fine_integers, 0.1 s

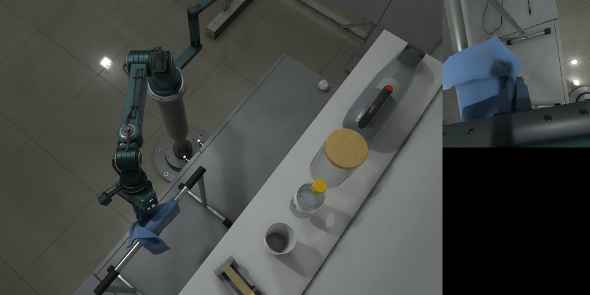R 389 -481 1229, 30 -36 -88, -95 -6 -30, 4. Camera 694 -509 2313, -22 28 -93, 78 62 0
38856,-48145,122916,21265,-21225,7542,425

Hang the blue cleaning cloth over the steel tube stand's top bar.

38822,-48164,122896,21253,-21233,7498,2225
